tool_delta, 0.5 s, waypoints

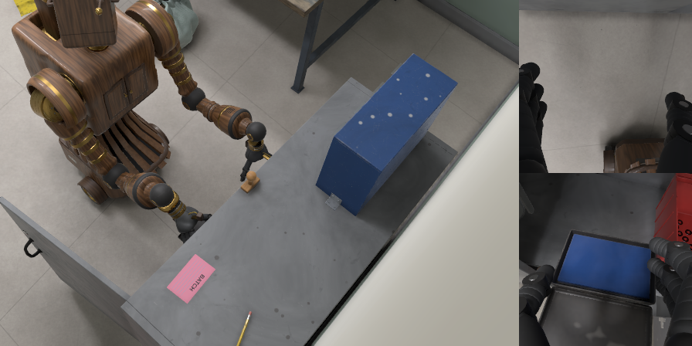R -30 1785 675, 67 62 -41, -42 -14 -90, 99, tips 0 -64 144, 23 53 147, 0 53 147, -23 60 146. L 144 2017 1087, 6 99 -12, -70 -4 -71, 126, tips 0 76 145, 23 -74 147, 0 -74 147, -23 -74 147. Camera 2468, 7 88 46, 100 -8 0

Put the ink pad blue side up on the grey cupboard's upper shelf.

R489522684487498510496t500504501i500500500m500500500r500493501 L500500500
